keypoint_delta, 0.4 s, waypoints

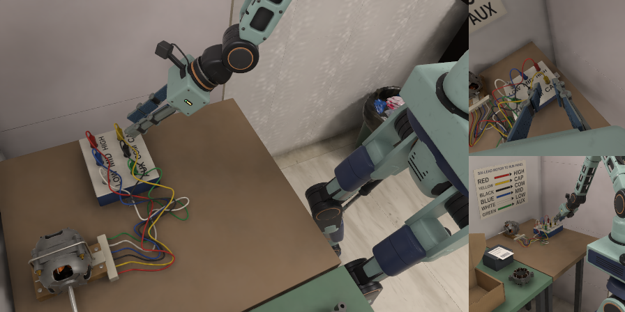R -149 611 545, -71 70 -6, -7 2 100, 30. Base. Camera 705, 8 79 61, 100 -10 0

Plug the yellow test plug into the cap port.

R549423503500500501500500501
